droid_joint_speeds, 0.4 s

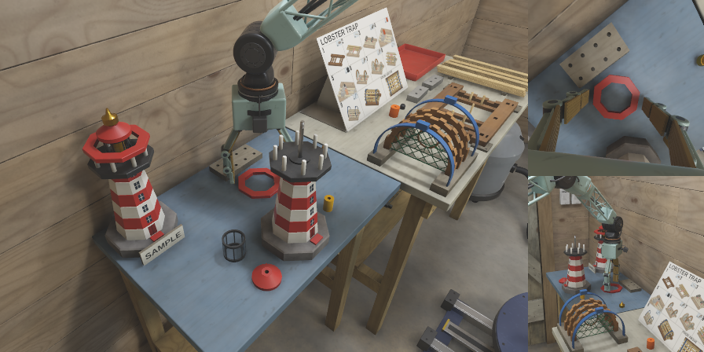R joints -30 67 63 0 50 -106, 897 506 33, 0 0 -100, -69 -72 1, 130. Torso joints 179. Camera 375 1061 664, 52 -57 -64, -74 -67 0

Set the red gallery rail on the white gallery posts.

[0.00, 0.03, -0.01, 0.00, -0.02, 0.00, 0.26, 0.000]
